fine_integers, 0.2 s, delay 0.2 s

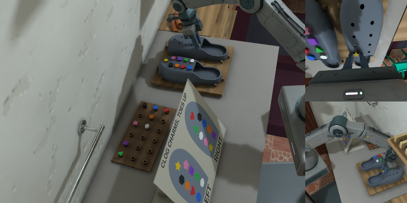R 472 -415 103, -28 9 -96, -29 -96 0, 20. Base. Camera 564 863 1272, 7 -63 -77, -100 -1 -8
47159,-41529,10310,-30312,4426,4548,2028,0,0,0

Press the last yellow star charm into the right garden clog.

47174,-41531,8695,-30297,4422,4541,1084,-4,-1,1
